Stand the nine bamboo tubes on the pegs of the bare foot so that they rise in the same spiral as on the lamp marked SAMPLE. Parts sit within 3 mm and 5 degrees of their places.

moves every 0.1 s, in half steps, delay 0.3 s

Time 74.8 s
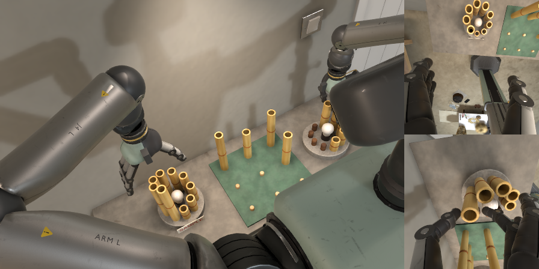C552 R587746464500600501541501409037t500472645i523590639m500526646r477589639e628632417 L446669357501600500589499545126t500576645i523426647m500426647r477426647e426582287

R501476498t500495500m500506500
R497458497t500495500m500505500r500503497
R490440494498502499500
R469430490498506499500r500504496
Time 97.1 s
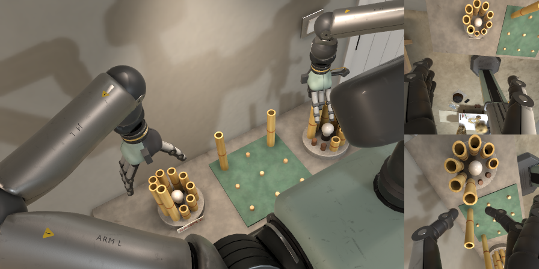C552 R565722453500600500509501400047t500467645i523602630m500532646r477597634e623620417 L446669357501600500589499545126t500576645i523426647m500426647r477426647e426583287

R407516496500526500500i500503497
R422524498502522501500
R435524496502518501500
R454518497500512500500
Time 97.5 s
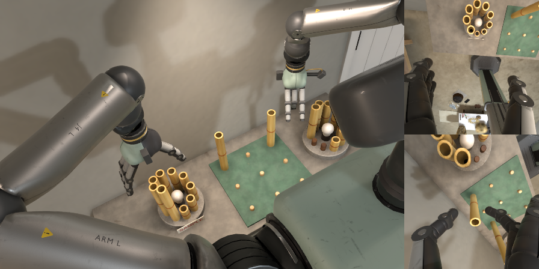C552 R544722453500600500488500401047t500467645i523600632m500532646r477603629e605622420 L445669357501600500589499545126t500576645i523426647m500426647r477426647e426583287

R470510499499508502500
R483506500
R494504498502502501500
hold
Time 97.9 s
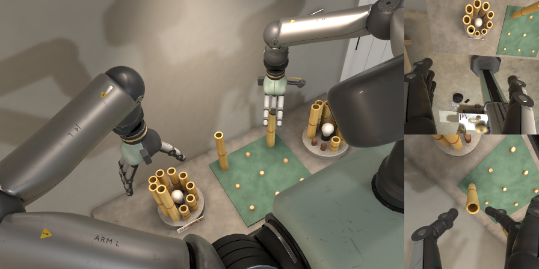C552 R533727453500600500478500403047t500467645i523601631m500532646r477603629e593627420 L445669357501600500589499545126t500576645i523426647m500426647r477426647e426583287

hold
hold
hold
hold
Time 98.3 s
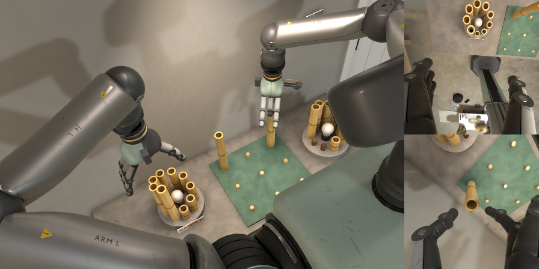C552 R532727453500600500477500403047t500467645i523601631m500532646r477603629e592627419 L446669357501600500589499545126t500576645i523426647m500426647r477426647e426583287

R504498500
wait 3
R501504496
R501514496t500501500i500502498m500499500
R502522494t500502500m500497500
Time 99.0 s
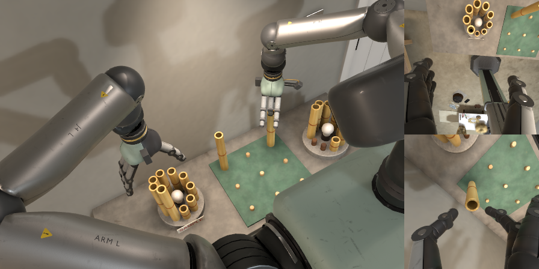C552 R532727453500600500477500403047t500467645i523601631m500532646r477603629e592627419 L446669357501600500589499545126t500576645i523426647m500426647r477426647e426583287

R501526496t500507499i500499500m500489498r500497502
R501526496t500502500i500503498m500498500r500499500
R501522496t500505500m500497500r500501499
R503512499t500504500m500498501
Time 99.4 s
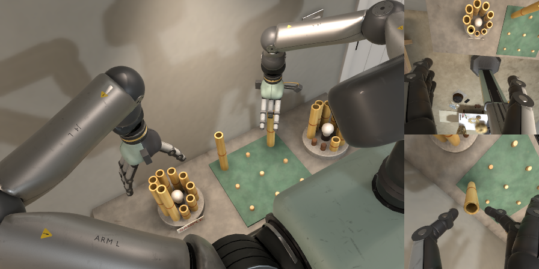C552 R532732453500600500477500403042t500468645i523599632m500528646r477602630e591630419 L445669357501600500589499545126t500576645i523426647m500426647r477426647e426583287

R503504499
R503502497t500504500m500496500
R503502497t500504500m500496500
Rt500504500m500496500
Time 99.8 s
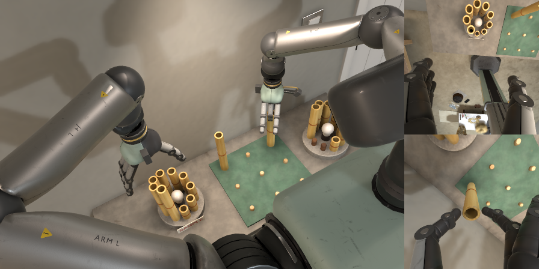C552 R532735453500600500477500403034t500473644i523601631m500524646r477603629e590632419 L445669357501600500589499545126t500576645i523426647m500426647r477426647e426583287

Rt500501500m500496500
Rt500505499i500501499m500491498r500498502
Rt500512496i500498502m500482493r500494505
R501496498t500518493i500494505m500474488r500494505
R503486499i500492506m500475489r500494505
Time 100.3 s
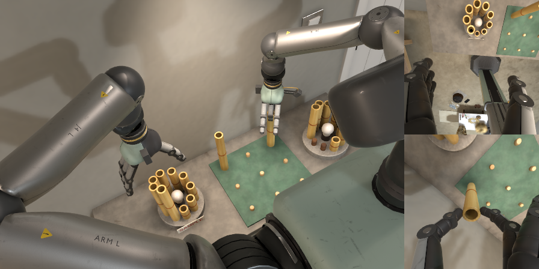C552 R532736453500600500477500403028t500476645i523601631m500521647r477603629e591632419 L446669357501600500589499545126t500576645i523426647m500426647r477426647e426583287

R503470497t500518493i500492506m500475489r500494505
R508450495t500518494i500493505r500494505e508466501
R519436490500504500500i500493504r500493505
R541434484500510500500
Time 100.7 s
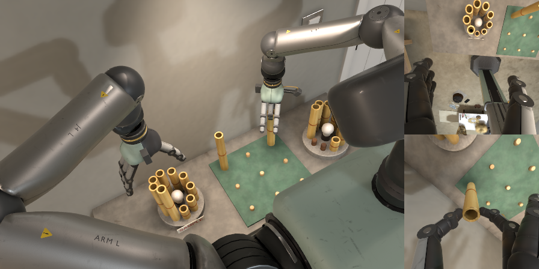C552 R532733453500600500477500403025t500477644i523593637m500520646r477596635e591630420 L445669357501600500589499545126t500576645i523426647m500426647r477426647e426583287

R563438475498516499500i500495503m500474489e566458500
R581454469498522499500i500494503r500497502e577458495
R592472467498526499500e589474492
R593490471498526499500
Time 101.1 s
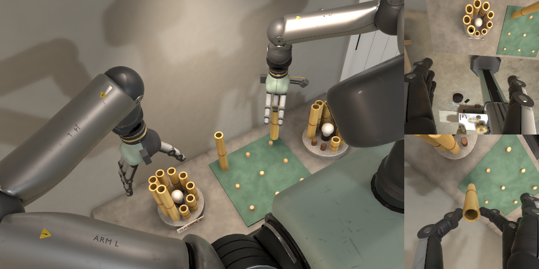C552 R539719450500600501470500405025t500477644i523586641m500520646r477589640e602621420 L445669357501600500589499545126t500576645i523426647m500426647r477426647e426583287

R588500478500526500500i500496502
R578508487500524500500
R566512496498520499500
R552512499498516499500
